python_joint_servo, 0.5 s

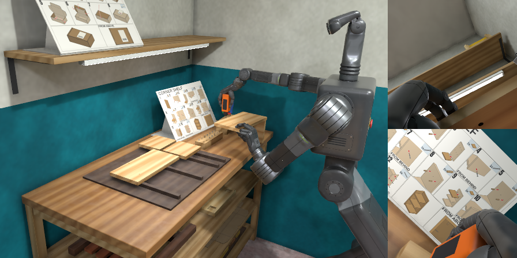R joints 83 47 -76 43 85 -54 -9, 661 -480 165, 0 0 -100, 100 3 0, 36, tips 16 20 124, 21 72 126, 4 72 126, -13 69 121, -28 67 109. L joints 39 -8 -93 58 -100 -88 122, 455 -170 146, 96 -23 14, 14 -3 -99, 11, tips 15 -36 123, 23 -62 124, 3 -61 126, -10 -43 56, -22 -42 51. Torso joints 314. Base. Camera -78 1287 689, 45 -83 -34, -87 -48 3
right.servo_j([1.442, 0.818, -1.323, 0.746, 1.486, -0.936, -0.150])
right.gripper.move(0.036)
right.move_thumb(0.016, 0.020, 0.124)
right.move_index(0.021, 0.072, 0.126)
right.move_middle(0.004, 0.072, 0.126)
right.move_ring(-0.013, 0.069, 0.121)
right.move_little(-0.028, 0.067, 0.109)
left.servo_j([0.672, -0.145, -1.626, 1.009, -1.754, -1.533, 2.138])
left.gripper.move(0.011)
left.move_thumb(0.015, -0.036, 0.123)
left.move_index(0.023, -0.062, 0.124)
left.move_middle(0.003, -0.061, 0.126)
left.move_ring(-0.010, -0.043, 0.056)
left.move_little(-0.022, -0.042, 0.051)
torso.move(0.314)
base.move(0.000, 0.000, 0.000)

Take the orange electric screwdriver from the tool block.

right.servo_j([1.613, 0.829, -1.331, 0.866, 1.407, -1.129, 0.004])
right.gripper.move(0.021)
right.move_thumb(0.016, 0.044, 0.118)
right.move_index(0.020, 0.053, 0.121)
right.move_middle(0.004, 0.060, 0.122)
right.move_ring(-0.012, 0.065, 0.120)
left.servo_j([0.672, -0.147, -1.625, 1.006, -1.754, -1.536, 2.141])
left.gripper.move(0.000)
left.move_thumb(0.016, -0.058, 0.113)
left.move_index(0.023, -0.058, 0.123)
left.move_middle(0.005, -0.042, 0.115)
left.move_little(-0.021, -0.042, 0.051)
